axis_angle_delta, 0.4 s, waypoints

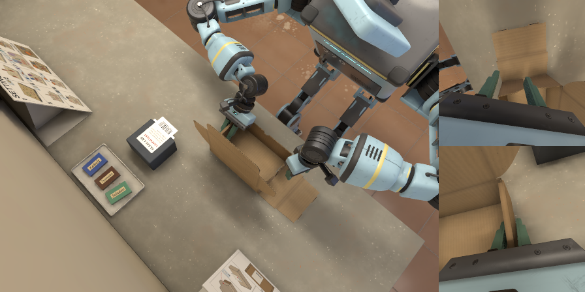R 537 -146 26, 61 3 -79, 2 -100 -3, 19. L 490 120 91, 4 0 -100, 92 -39 4, 52. Base. Camera 891 162 1039, -28 -27 -92, -70 71 1

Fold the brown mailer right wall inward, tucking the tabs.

right position: 0.3 -0.1 -1.8; rotation: -0.29 -0.93 -0.22 2.1
left position: 1.0 5.8 -1.2; rotation: 0.04 -0.02 -1.00 30.7; gripper: 4.9
base: 0.0 0.0 0.0
